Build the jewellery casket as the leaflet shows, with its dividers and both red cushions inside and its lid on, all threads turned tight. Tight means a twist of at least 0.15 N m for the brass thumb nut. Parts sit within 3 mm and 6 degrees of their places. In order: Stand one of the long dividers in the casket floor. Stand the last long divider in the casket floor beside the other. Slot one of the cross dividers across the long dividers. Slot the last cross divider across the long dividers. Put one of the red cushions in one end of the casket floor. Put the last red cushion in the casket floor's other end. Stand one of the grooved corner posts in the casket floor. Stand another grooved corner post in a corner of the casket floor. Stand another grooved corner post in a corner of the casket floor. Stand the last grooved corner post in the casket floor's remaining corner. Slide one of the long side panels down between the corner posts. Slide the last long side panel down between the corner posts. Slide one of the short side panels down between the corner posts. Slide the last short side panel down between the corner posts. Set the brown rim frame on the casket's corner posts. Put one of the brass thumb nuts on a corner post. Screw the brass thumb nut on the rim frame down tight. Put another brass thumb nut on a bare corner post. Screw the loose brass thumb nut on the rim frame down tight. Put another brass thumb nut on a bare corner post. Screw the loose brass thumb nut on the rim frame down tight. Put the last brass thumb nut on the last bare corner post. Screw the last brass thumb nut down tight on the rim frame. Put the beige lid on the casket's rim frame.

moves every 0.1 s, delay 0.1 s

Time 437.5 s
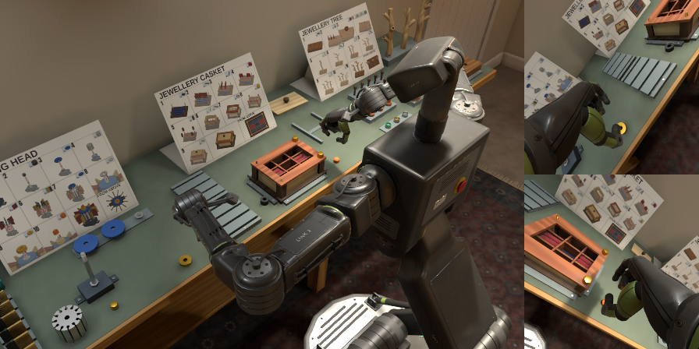C542 R557752570495600497422498563016t517525607i517569608m507543574r490540566l478539560e648696591 L443751464501600500539500408026t516483612i517429607m506456573r490460565l479461559e494693382

R526501514501482499500 L458501470499481501500m500500501r500500501l500500501
R527501515502482499500 L458500470499481501500t501498498e499504500
R527501515502482499500 L458500470500481501500t500497499i500502500r501500500
R526501514501481499500 L458500471500481501500t501495499i501505499m500500497r500500497l501500498
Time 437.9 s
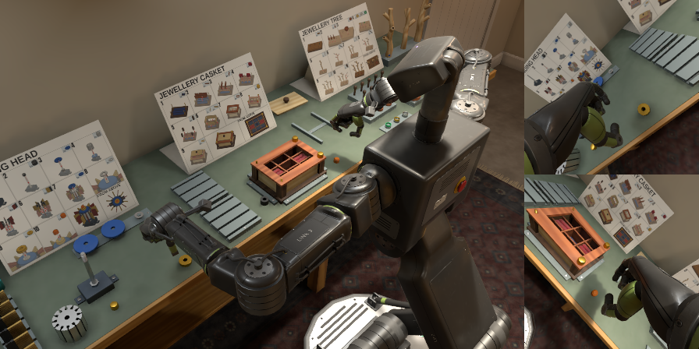C542 R568752576497600498408498540016t517525607i517569608m507543574r490540566l478539560e667696584 L424751451500600500564500423024t516480606i517427607m506456574r490460566l478461560e494694382

R526501514501481499500 L458501471500481501500t500499500i500501500m500501500r500500499l501500500
R526501515502482499500 L458501471499481501500i500498500m500500501r500500501
R526501514502482499500 L458500471499481501500l500500501
R523502513502484499500 L458501471500481500500t500501500
